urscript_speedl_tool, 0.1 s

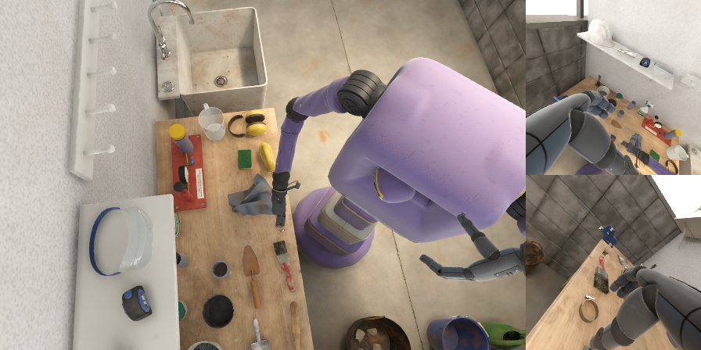R 73 1393 273, -9 96 -27, -5 -28 -96, 68, tips 17 -2 106, 26 82 107, 7 82 107. L 349 613 73, -43 61 67, 55 -41 73, 83, tips 17 11 104, 26 -92 107, 7 -92 107. Camera 1463, 0 95 32, 100 0 0

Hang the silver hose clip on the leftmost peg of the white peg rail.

speedl(in_tool([0.014, 0.022, 0.045, 0.44, 0.01, 0.56]), a=5) # right
rq_move(44) # right
set_thumb([0.000, 0.000, 0.000]) # right
set_index([0.000, 0.000, 0.000]) # right
set_middle([0.000, 0.000, 0.000]) # right
speedl(in_tool([0.000, 0.000, 0.000, 0.00, 0.00, 0.00]), a=5) # left
rq_move(0) # left
set_thumb([0.000, 0.000, 0.000]) # left
set_index([0.000, 0.000, 0.000]) # left
set_middle([0.000, 0.000, 0.000]) # left
